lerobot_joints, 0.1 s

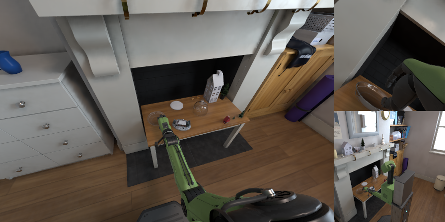R joints 12 -5 75 -6 -4, 662 -105 83, 70 4 -71, 71 1 70, 24, tips 15 27 124, 21 65 125, 4 67 125, -12 67 122. Torso joints 444. Base. Head -14 45. Camera 129 -20 732, 69 -17 -70, -25 -97 0
{"j1.pos": 12.2, "j2.pos": -5.4, "j3.pos": 74.9, "j4.pos": -5.6, "j5.pos": -4.3, "grip.pos": 25, "thumb_x.pos": 15.4, "thumb_y.pos": 27.3, "thumb_z.pos": 124.1, "index_x.pos": 21.2, "index_y.pos": 64.7, "index_z.pos": 125.4, "middle_x.pos": 4.1, "middle_y.pos": 67.2, "middle_z.pos": 125.1, "ring_x.pos": -12.2, "ring_y.pos": 66.9, "ring_z.pos": 121.6, "t1.pos": 443.9, "forward.pos": 0.0, "left.pos": 0.0, "turn_left.pos": 0.0, "pan.pos": -14.3, "tilt.pos": 44.8}

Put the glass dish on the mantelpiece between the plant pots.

{"j1.pos": 13.9, "j2.pos": -5.9, "j3.pos": 69.2, "j4.pos": -1.1, "j5.pos": -5.5, "grip.pos": 20, "thumb_x.pos": 15.4, "thumb_y.pos": 28.9, "thumb_z.pos": 123.9, "index_x.pos": 21.2, "index_y.pos": 64.6, "index_z.pos": 125.3, "middle_x.pos": 4.1, "middle_y.pos": 65.3, "middle_z.pos": 125.1, "ring_x.pos": -12.2, "ring_y.pos": 66.8, "ring_z.pos": 121.7, "t1.pos": 443.9, "forward.pos": 0.1, "left.pos": 0.0, "turn_left.pos": 0.0, "pan.pos": -14.2, "tilt.pos": 44.7}
